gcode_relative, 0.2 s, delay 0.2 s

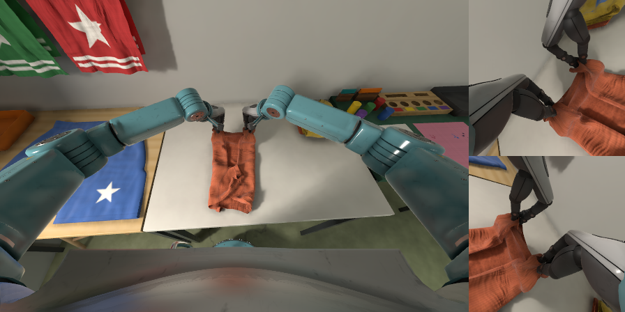R 580 -61 868, 0 0 -100, 89 46 0, 0, tips 16 37 125, 21 51 126, 5 50 126. L 578 64 867, 1 0 -100, -93 37 -1, 0, tips 16 -39 125, 22 -52 126, 3 -46 123. Base. Head 0 57. Camera 139 0 1346, 54 0 -84, 0 -100 0

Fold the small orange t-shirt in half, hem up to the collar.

T1 G91 G1 X0.0 Y-0.1 Z0.3
